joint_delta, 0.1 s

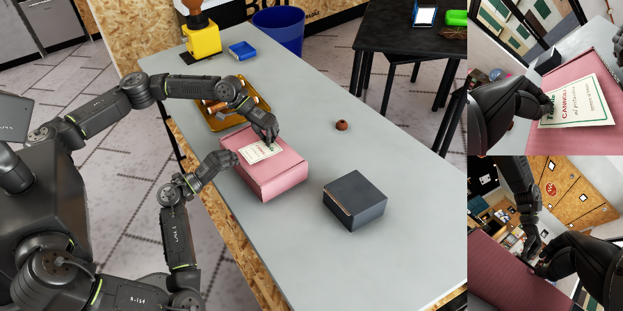R joints 40 18 -66 117 -47 -68 71, 538 36 95, 89 15 -44, 43 7 90, 16, tips 13 25 105, 18 54 106, 3 53 105, -10 54 102, -23 56 92. L joints 93 29 -91 66 111 -45 -26, 667 62 86, 12 -17 -98, -55 81 -21, 0, tips 12 -39 103, 18 -43 106, 4 -41 104, -11 -43 102, -23 -44 91. Torso joints 611. Base. Camera 379 -653 812, 17 69 -70, 92 -36 -13

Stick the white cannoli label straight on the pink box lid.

R450516514517502511491501t500500500i500500500m500500500r500500500l500500500 L501507496515496505509500t502489495i499509497m500503499r500500500l500500500 B500500500
